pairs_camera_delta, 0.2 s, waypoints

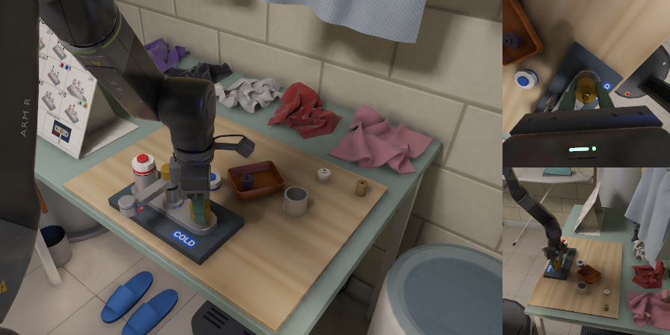R -95 77 788, 0 79 62, 5 62 -79, 37. Base. Camera 619, 1 -79 -61

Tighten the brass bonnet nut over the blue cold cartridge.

position x=-2 y=+0 z=+0 rotation rx=-0.1 ry=+5.9 rz=+4.5 grip=-15 | base forward=+0 left=+1 turn_left=+0.0
